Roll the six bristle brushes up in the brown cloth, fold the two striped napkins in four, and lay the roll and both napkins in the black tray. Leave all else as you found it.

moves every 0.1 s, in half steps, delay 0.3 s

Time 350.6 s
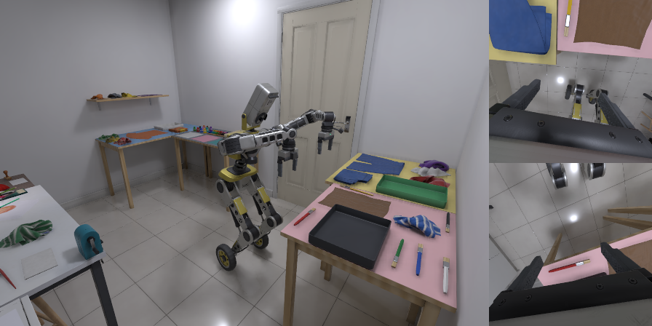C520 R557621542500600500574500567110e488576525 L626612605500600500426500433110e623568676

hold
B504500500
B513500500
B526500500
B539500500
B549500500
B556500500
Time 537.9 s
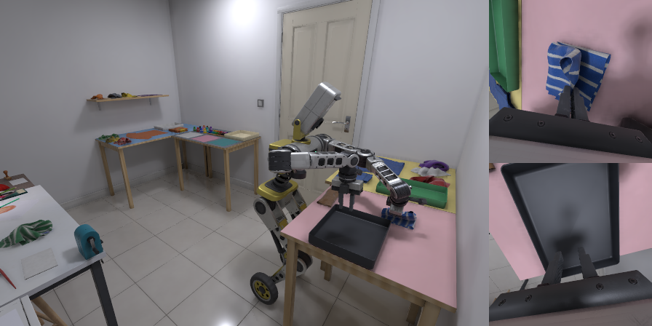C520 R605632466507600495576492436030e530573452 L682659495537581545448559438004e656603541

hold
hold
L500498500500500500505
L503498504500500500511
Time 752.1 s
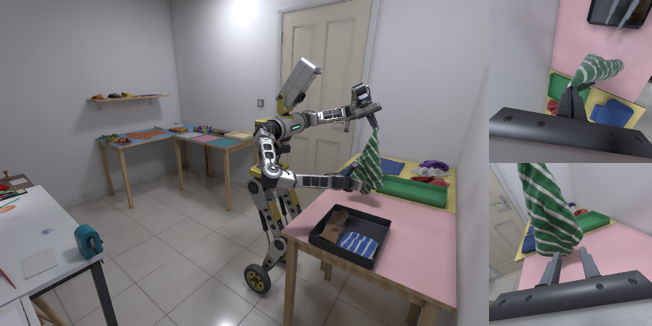C520 R643623513579526556558500419035e528599481 L669565547538587468433550555002e670554623

hold
hold
hold
hold
hold
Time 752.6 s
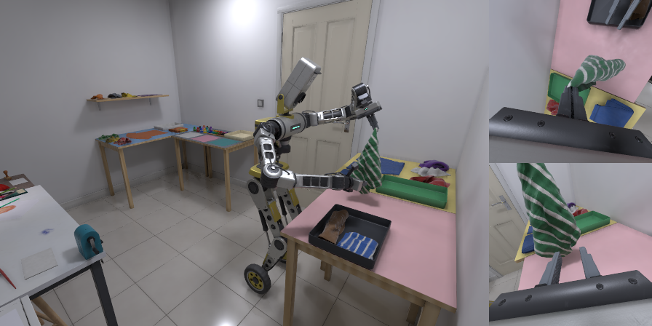C520 R643623513579526556558500419035e528599481 L669565547538587468433550555002e670554623

hold
hold
hold
hold
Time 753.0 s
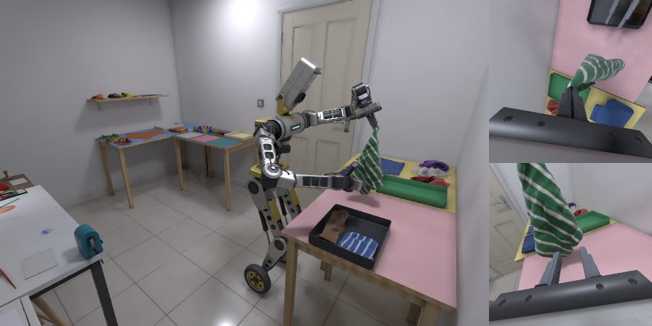C520 R643623513579526556558500419035e528599481 L669565547538587468433550555002e670554623

hold
L502502501497490510500e498490503
L502502501494478519500e498486508
L502500501492476523500e498482512
L501500498492476523500e498484512
L503500499492476523500
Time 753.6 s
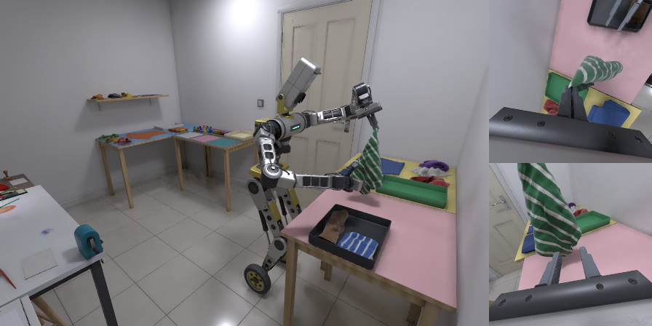C520 R643623513579526556558500419035e528599481 L670566547534589469426546549002e670552624

L503500499492476523500
L503502499492476523500
L501500498492476523500
L501500498492476523500
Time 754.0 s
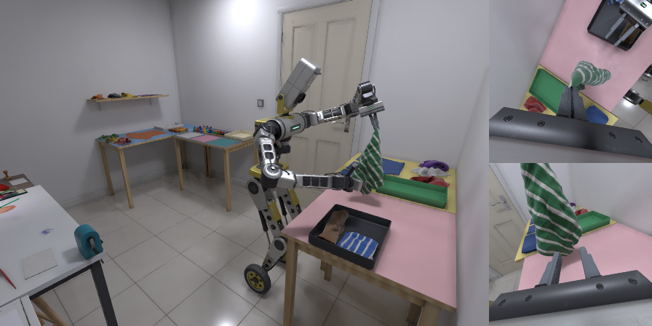C520 R643623513579526556558500419035e528599481 L670566547524592469411534531002e669551625

L501500498492476523500
L503500499492478523500
L503500499492478523500
L502500497492476523500
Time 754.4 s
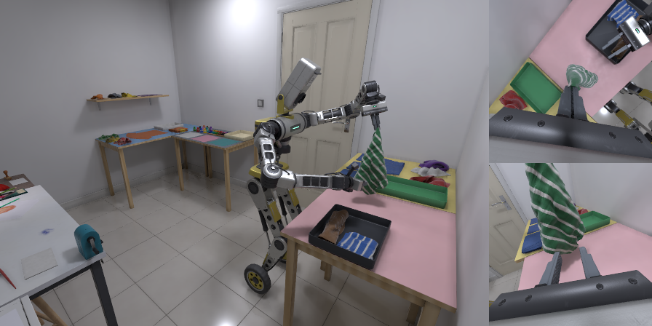C520 R643623513579526556558500419035e528599481 L670566546514593466402519512002e670553626

L502500497492476523500
L502500497492476523500
L501498498492476523500e502504513
L503498499493476521500
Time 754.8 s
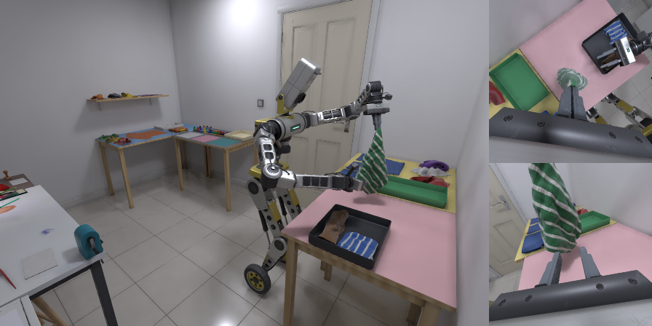C520 R643623513579526556558500419035e528599481 L671566546504592462400501493002e670555627

L504498497494476522500
L502500497498476524500
L501500498501478523500
L502500501503478523500
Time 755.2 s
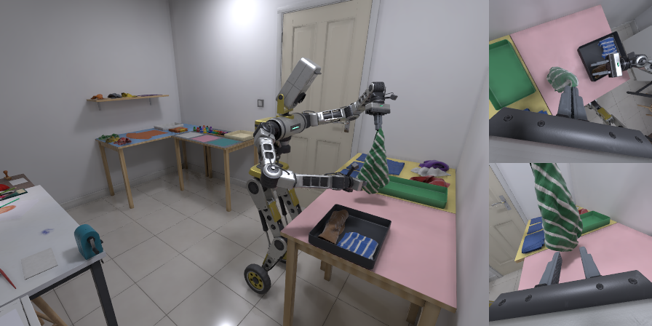C520 R643623513579526556558500419035e528599481 L671565545495590457405483475002e671556629

L502502501505478524500
L501502498505476524500
L501500498505476524500
L501500498505478524500
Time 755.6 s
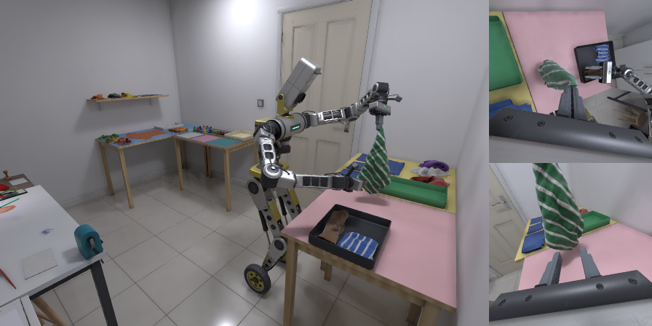C520 R643623513579526556558500419035e528599481 L672565545487589457415467459002e671557628

L503502499505478524500
L503502499505476524500
L503500499505476524500
L502500497504478525500
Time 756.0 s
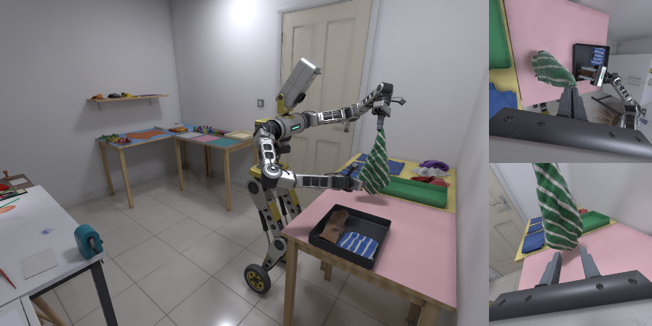C520 R643623513579526556558500419035e528599481 L672566545478588458431455443002e671557627

L502500497504478525500
L504500497505476524500
L503502499505476524500
L501502498503476523500
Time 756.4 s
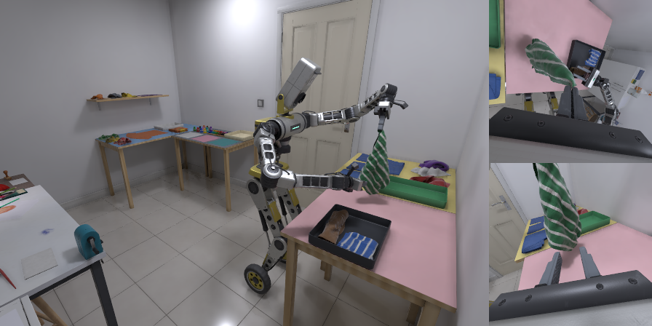C520 R643623513579526556558500419035e528599481 L673566544469584456452446431002e671559626

L502502497503478523500
L504500497505478524500e500502509
L504500497505476524500
L504500497505476524500
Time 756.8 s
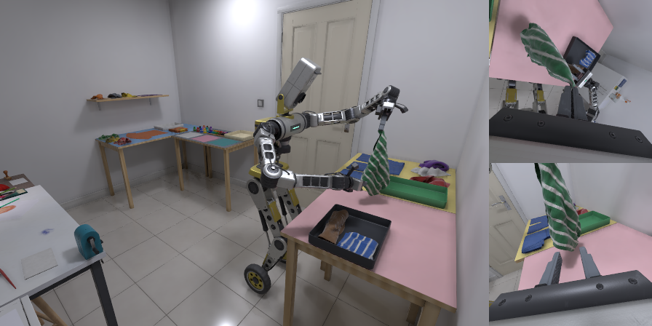C520 R643623513579526556558500419035e528599481 L673566544463580453475442422002e671560627

L502502497505478524500
L502502497504478525500
L504500497503478523500
L503500499502486513500
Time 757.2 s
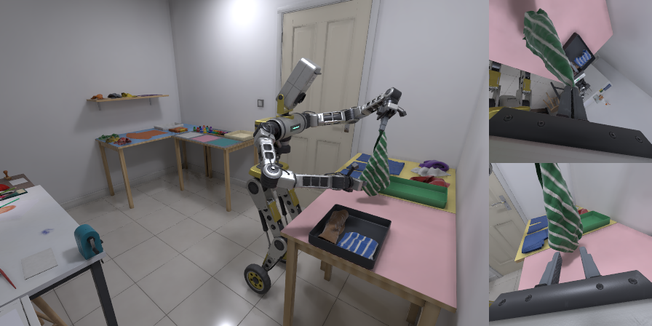C520 R643623513579526556558500419035e528599481 L674566543457575449500443417002e671561628

hold
hold
hold
hold
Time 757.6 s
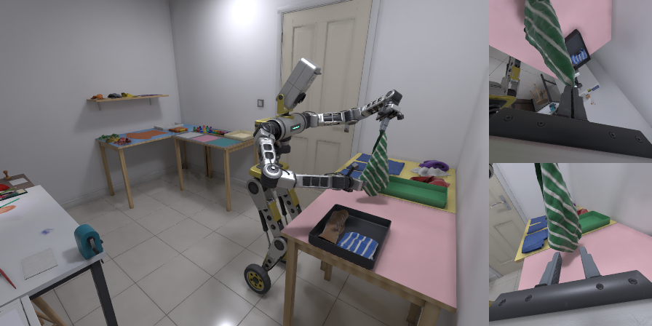C520 R643623513579526556558500419035e528599481 L674566543455571445515446417002e672563630

hold
hold
hold
hold
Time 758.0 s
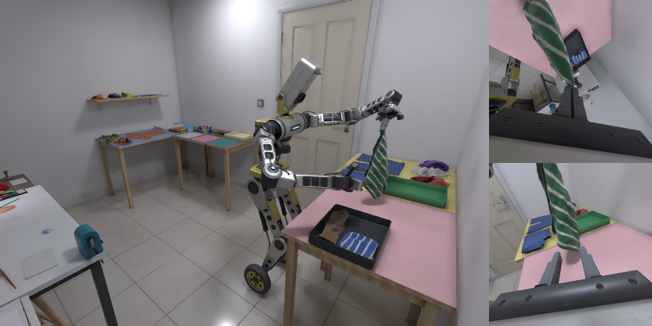C520 R643623513579526556558500419035e528599481 L674566543455571445515446417002e672563630

hold
hold
hold
hold
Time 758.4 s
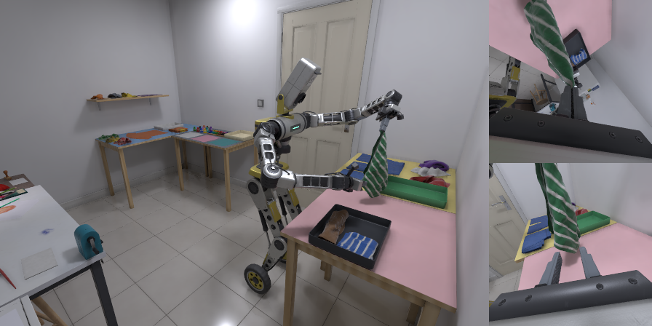C520 R643623513579526556558500419035e528599481 L674566543455571445515446417002e672563630

hold
hold
hold
hold
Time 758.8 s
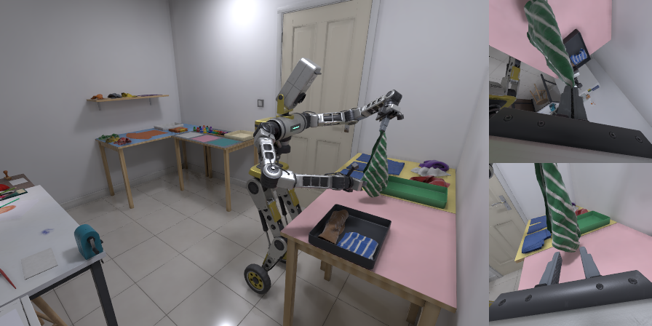C520 R643623513579526556558500419035e528599481 L674566543455571445515446417002e672563630

hold
hold
hold
hold
